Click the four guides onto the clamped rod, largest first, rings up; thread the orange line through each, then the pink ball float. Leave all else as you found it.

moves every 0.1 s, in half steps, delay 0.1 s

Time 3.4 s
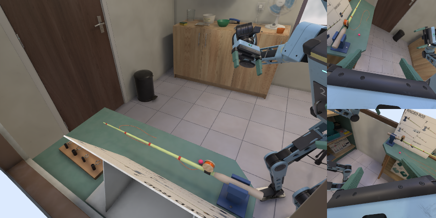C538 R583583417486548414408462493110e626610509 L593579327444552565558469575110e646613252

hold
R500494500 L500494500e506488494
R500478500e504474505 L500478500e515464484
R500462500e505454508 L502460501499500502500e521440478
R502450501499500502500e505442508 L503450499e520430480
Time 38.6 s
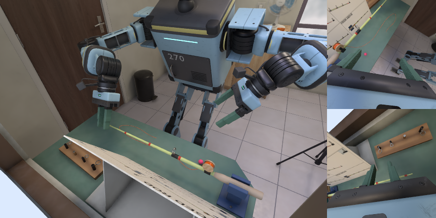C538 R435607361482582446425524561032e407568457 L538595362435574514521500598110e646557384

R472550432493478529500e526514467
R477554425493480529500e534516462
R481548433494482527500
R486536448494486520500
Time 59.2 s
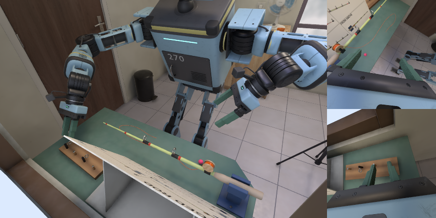C538 R395619366474575440414510550032e398567474 L538595362435574514521500598110e645557383

R483510504496488517500
R494504501
hold
hold
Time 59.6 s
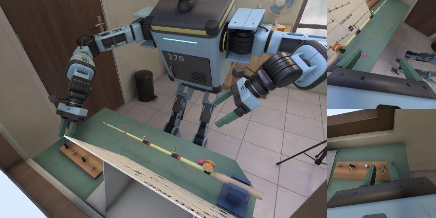C538 R391622367471570435409500541032e397569477 L538595362435574514521500598110e645557383

R497516493e504500491
R493532488
R493536486
R494532487500498500500
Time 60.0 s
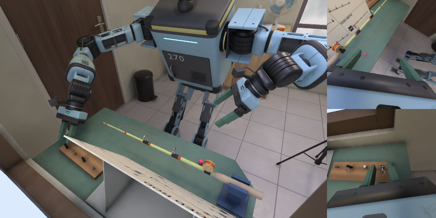C538 R390626365471571435409500541032e398569475 L538595362435574514521500598110e645557383

R494520487
R497514491
R496508495
hold
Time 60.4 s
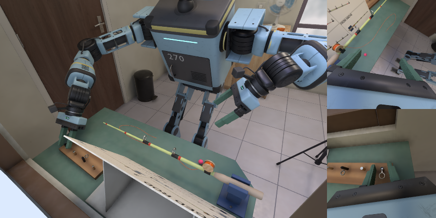C538 R389630363471570435408500540032e399572473 L538595362435574514521500598110e645557383

hold
R500500500500500500468
hold
hold
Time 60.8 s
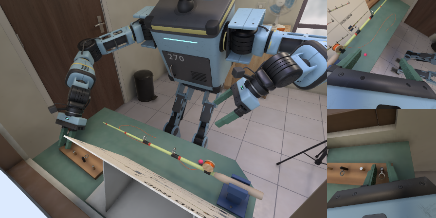C538 R389631363471570435408500540021e399573473 L538595362435574514521500598110e645557383

hold
hold
hold
hold
hold
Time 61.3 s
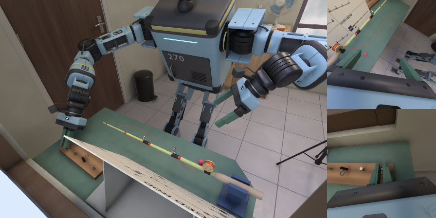C538 R389631363471570435408500540008e399573473 L538595362435574514521500598110e645557383

R500476500
R502454501499502497500
R507456507502508489500
R511474512504514479500
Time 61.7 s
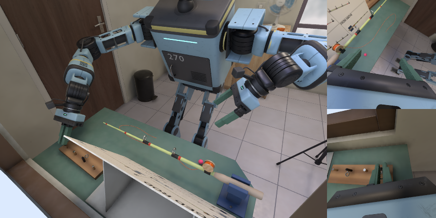C538 R389626363471570435409501541008e399570473 L538595362435574514521500598110e645557383

R514486516506520473500
R517496518508522469500e498486499
R519500519506522468500
R517498518506522468500
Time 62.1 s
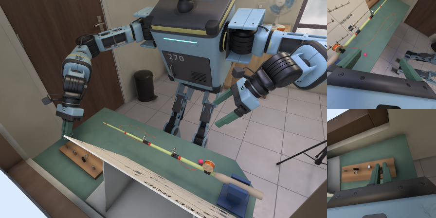C538 R393622367478579442418517554008e398568474 L538595362435574514521500598110e645557383

R517500518506522468500
R517498518506522468500
R519500519506522468500
R520498517506522468500
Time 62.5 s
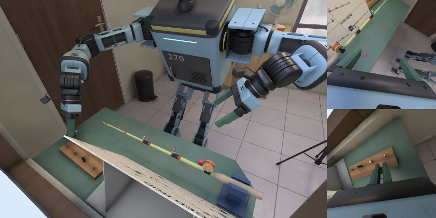C538 R397622371489585448434533568008e398567475 L538595362435574514521500598110e645557383

R520498517506522468500
R518498516506522468500
R518500516508522469500
R520498517508522469500
